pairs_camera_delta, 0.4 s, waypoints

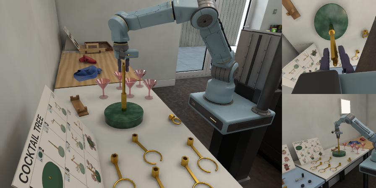R -91 -113 839, -3 91 42, 93 -13 35, 23. Camera 524, 3 -90 -43

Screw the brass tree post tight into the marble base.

position x=+7 y=+3 z=-7 rotation rx=+1.7 ry=-49.3 rz=-23.0
